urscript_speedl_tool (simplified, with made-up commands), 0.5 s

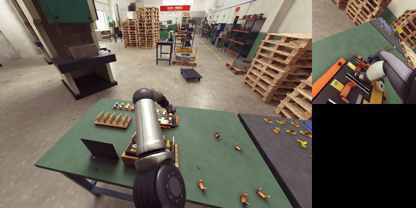R 119 566 605, 3 98 18, 98 1 -20, 13, tips 14 22 105, 14 56 106, 6 38 53, -8 37 47. Base. Head -80 38. Camera 1456, 0 62 79, 100 0 0

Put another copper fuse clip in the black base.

speedl(in_tool([0.001, -0.002, 0.002, 0.00, 0.00, 0.00]), a=5)
rq_move(255)
set_thumb([0.000, 0.000, 0.000])
set_index([0.000, 0.000, 0.000])
set_middle([0.000, 0.000, 0.000])
set_ring([0.000, 0.000, 0.000])
set_base([0.000, 0.000, 0.000])
set_head([0.00, 0.00])
